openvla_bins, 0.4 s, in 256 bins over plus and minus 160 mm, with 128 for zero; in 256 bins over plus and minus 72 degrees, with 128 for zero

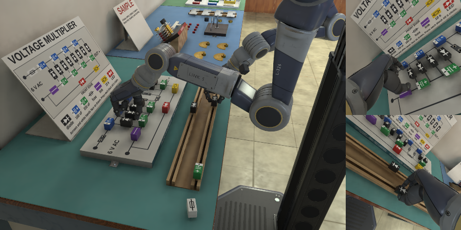R 151 -57 1043, 1 82 57, -97 -13 20, 8, tips 15 30 124, 15 63 126, 6 43 74, -10 41 66, -22 39 60. L -141 -2 894, -2 82 57, 97 14 -18, 29, tips 15 -17 124, 15 -77 126, 6 -44 67, -10 -41 59, -22 -40 54. Base. Camera 583, 0 -82 -57

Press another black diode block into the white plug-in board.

128 127 127 128 128 128 0 130 137 125 130 119 124 128 128 126 128 128 126 128 128 126 166 161 73 128 122 122 78 128 128 128 128 128 128 128 128 132 128 129 132 128 129 131 128 128 128
